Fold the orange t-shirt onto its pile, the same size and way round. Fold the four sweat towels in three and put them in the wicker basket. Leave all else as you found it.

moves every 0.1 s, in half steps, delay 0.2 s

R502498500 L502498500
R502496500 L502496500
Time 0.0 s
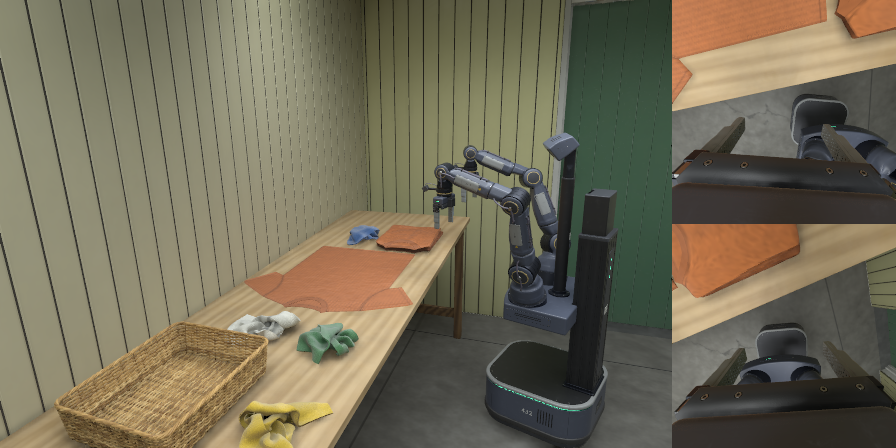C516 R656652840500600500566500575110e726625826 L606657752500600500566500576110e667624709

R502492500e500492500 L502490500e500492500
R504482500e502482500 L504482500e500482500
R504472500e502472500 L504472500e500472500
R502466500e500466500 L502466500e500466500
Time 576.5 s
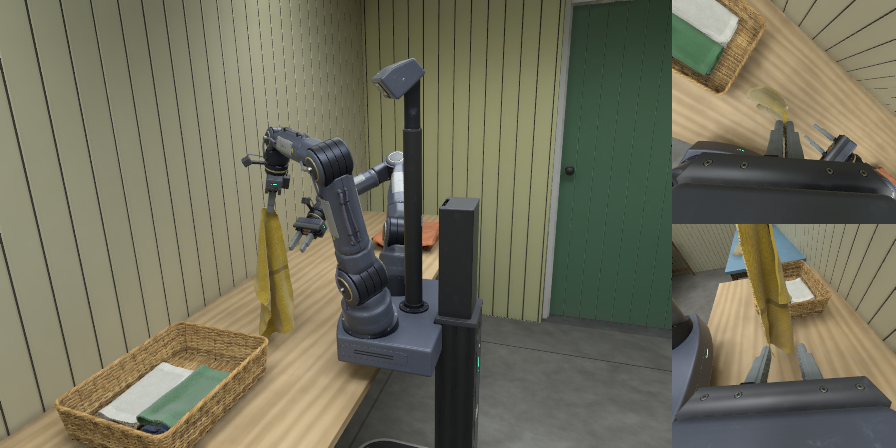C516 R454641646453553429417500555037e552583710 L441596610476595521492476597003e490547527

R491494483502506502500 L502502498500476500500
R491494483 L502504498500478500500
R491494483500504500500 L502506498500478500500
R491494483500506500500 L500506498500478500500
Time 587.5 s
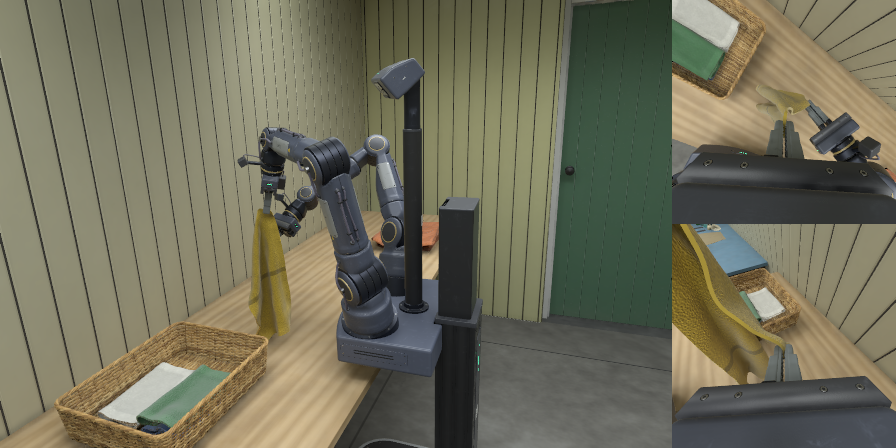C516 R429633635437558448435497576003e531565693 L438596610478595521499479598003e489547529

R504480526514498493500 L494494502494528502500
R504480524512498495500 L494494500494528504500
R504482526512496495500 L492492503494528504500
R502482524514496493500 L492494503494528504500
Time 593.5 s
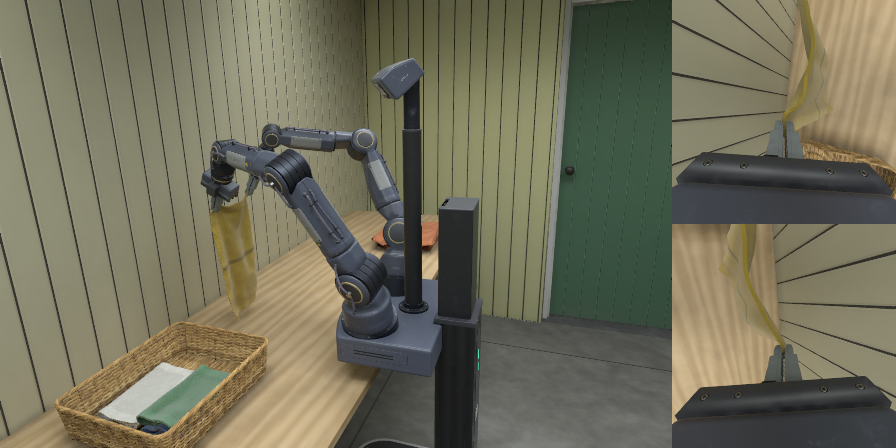C516 R413595674454587519420450533003e517557673 L394597627465584543580550467003e465555542

R502512500 L502512498
R504520502500500498500 L500520498498500498500
R504524502 L500524496
R504530504498498496500 L500530498498500496500
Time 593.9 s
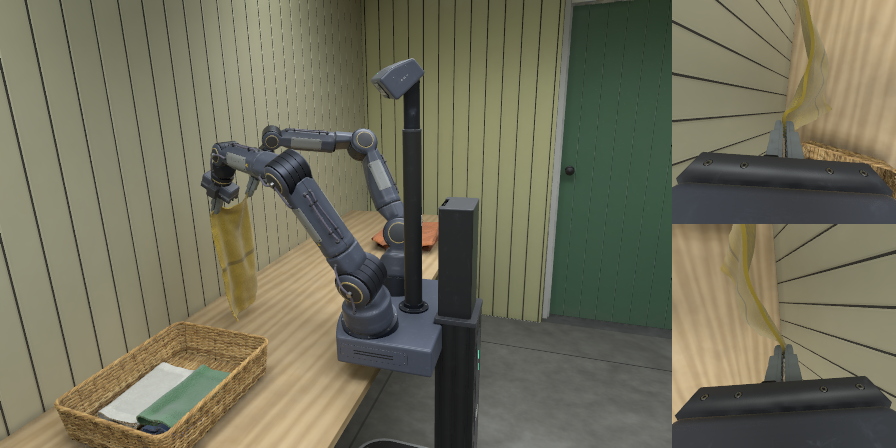C516 R413597674454587519420451533003e517557674 L394599627466584543580550467003e465555542

R504534504498498496500 L502534496
R506538502498500494500 L504538498498502496500
R508540497500500494500 L506540496498502494500
R518542493498500494500 L514542495497500492500
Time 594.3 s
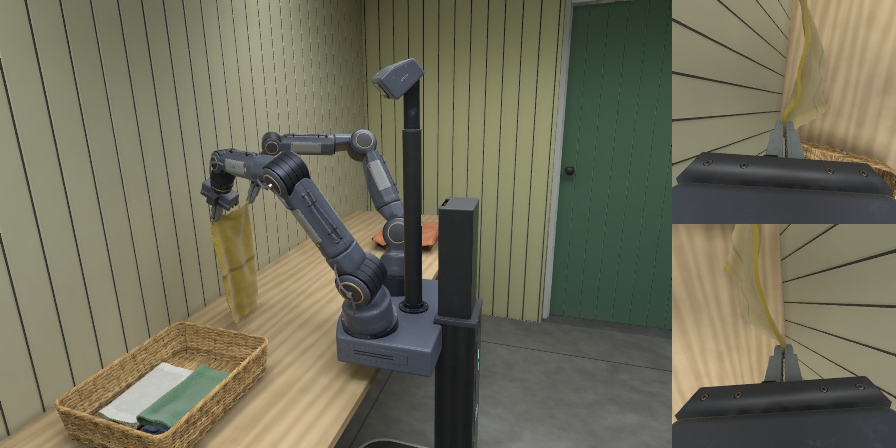C516 R414604675457588518418453534003e517557675 L394606627467585541581547466003e463556542

R527542490497500492500 L523544490497500492500
R539540485497500490500 L537540485495500490500
R547538481495500490500 L545538481495500490500
R551538480495500490500 L549538480495500490500
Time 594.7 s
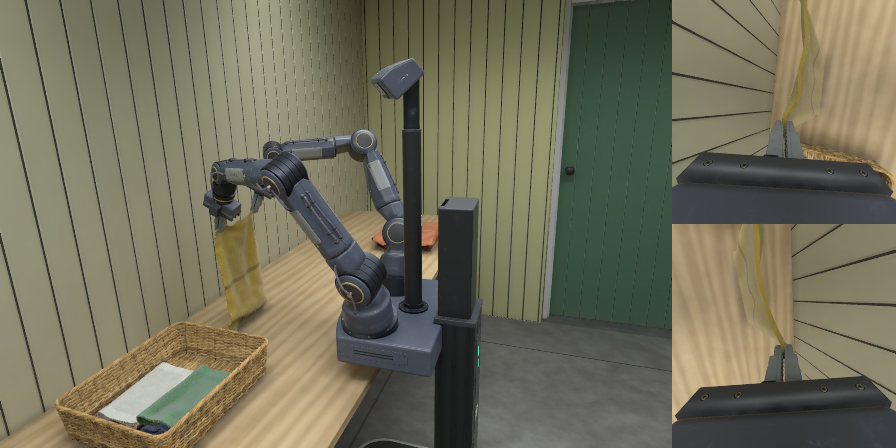C516 R417613673462591516416458535003e518557675 L397615625472588540584542465003e462557542

R551538480495500490500 L551538478497500490500
R547540481497500490500 L547538481497500490500
R543540483497500490500 L543538481495500490500
R543542483495498490500 L541542483495500490500
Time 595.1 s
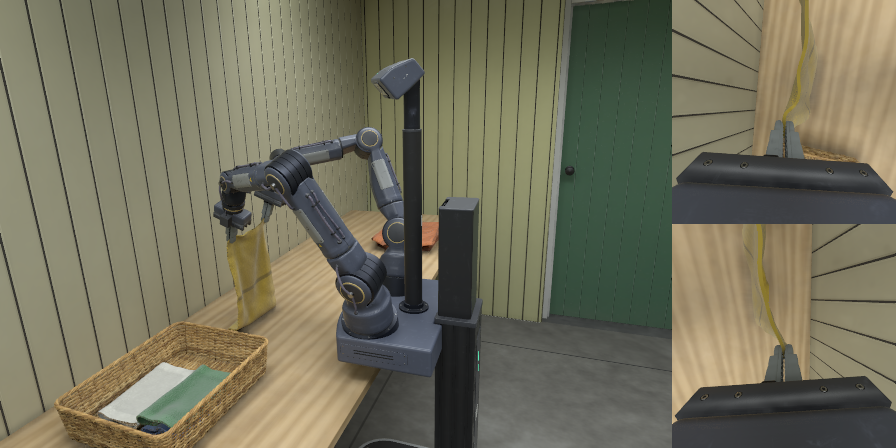C516 R427621669468594514413465536003e522556676 L406623621478590537586536464003e465555539

R541540483495498490500 L541542483495500490500
R541540483495500490500 L541542483495500490500
R541540483497500490500 L541540483497500490500
R541540483497500490500 L539540483497500490500
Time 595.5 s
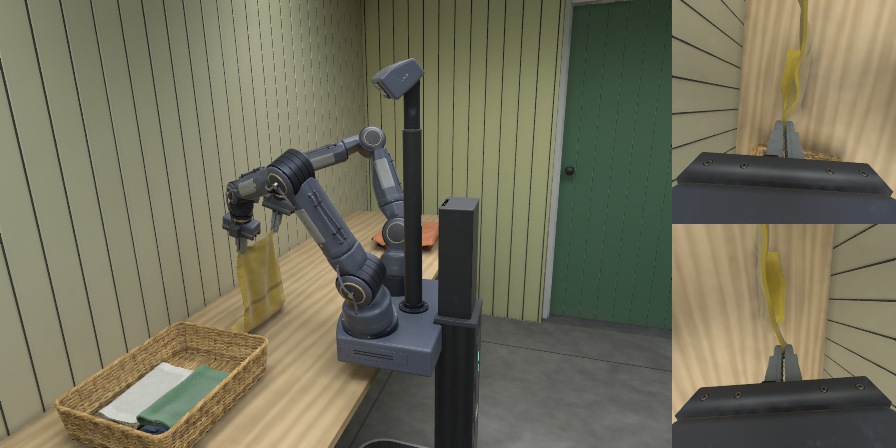C516 R435630666474596511411472536003e525555676 L415632618485593534589528463003e467554537

R541542483495500490500 L539540483495502490500
R541540485495500492500 L539540483495500490500
R543542485495500490500 L541542483495500490500
R541538483495500490500 L541540483497500492500
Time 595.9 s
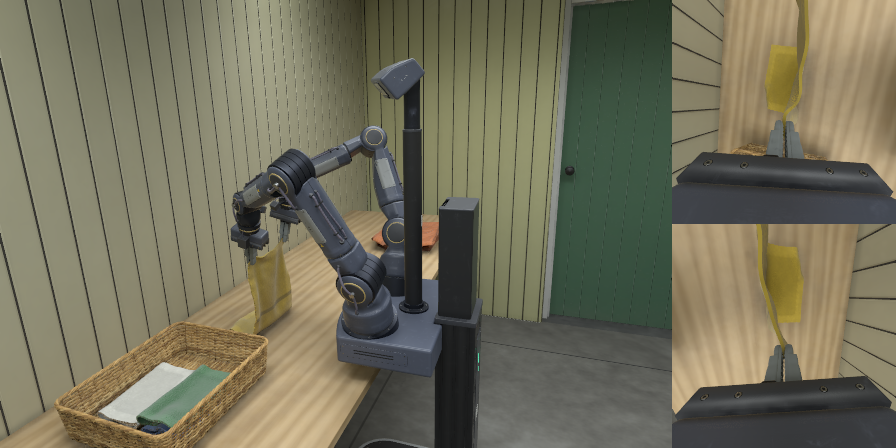C516 R443639663480598508410479537003e526555676 L422640615491594532590521462003e467554536

R541540483497500490500 L541540483497500492500
R541540483497500490500 L539538483495500490500
R543540483495500490500 L541540485495500490500
R543540483495500490500 L541540485495500490500
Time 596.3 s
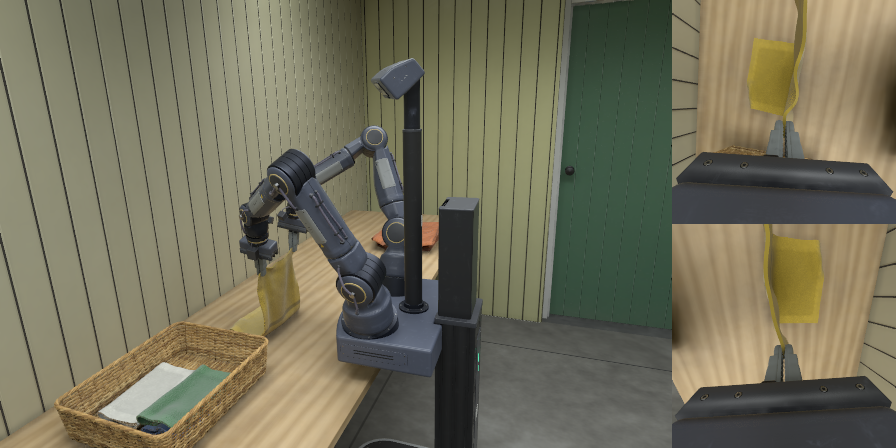C516 R452647659487599506408485537003e527555676 L430649611497595530591515462003e467554535

R543540483495500490500 L543540483497500490500
R541538483497500490500 L541536481497500490500
R543538483497500490500 L541538483495500490500
R543538483495500490500e491508511 L543538483495500490500
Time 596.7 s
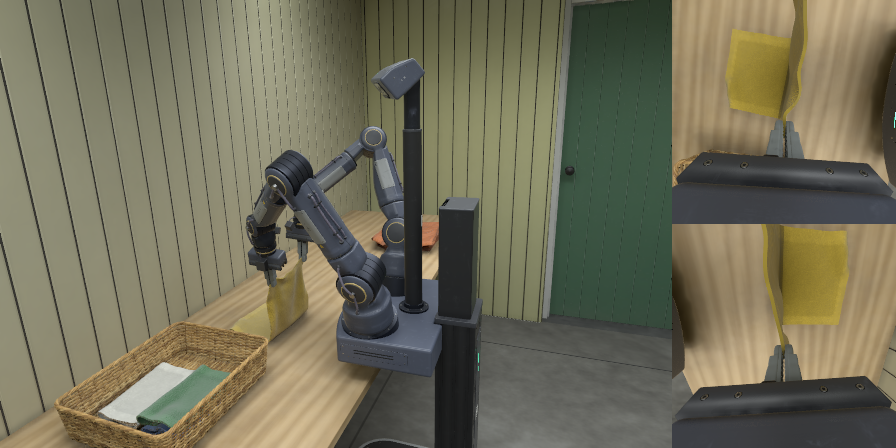C516 R460656656493600503408493538003e526555677 L438658608503596527592508462003e466555536

R543536483495500490500e491508513 L543538483495500490500
R543536483495500490500 L543536481497500490500
R545536481497500490500 L543534481497500490500
R545536481497500490500 L543534481495500490500
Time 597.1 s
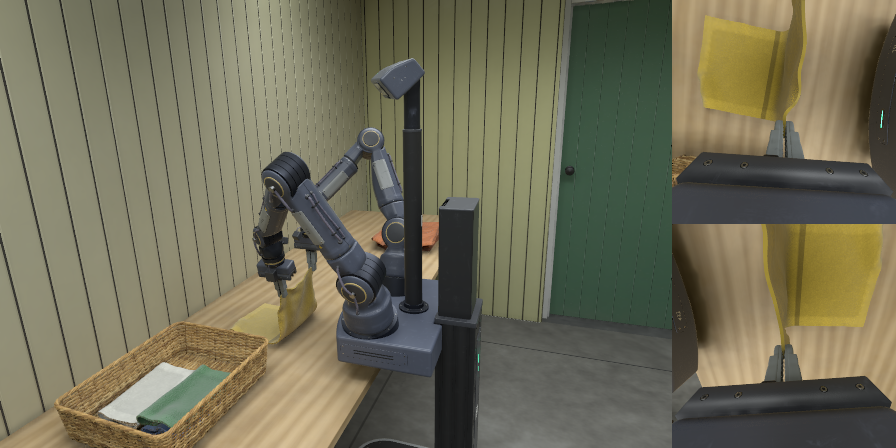C516 R468664652500600500407500538003e525556678 L447666605510597524592500462003e464556537

R545534481495500490500 L545534483495500490500
R545532483495500490500 L545534483495502490500
R545532483495500490500 L545532483497500490500
R543530483497500492500 L541530483497500490500
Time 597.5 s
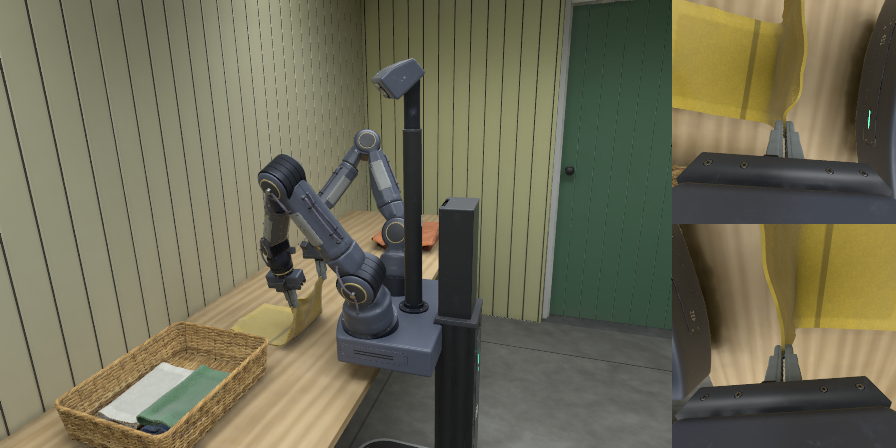C516 R477672649507600497408508538003e522558679 L456673601517596521592493462003e461558538

R539528483497500492500 L539528483497500492500
R535524485497500492500 L535524485495500492500
R533522488495500492500 L531522488496500494500
R529520490496500494500 L529520488498500494500
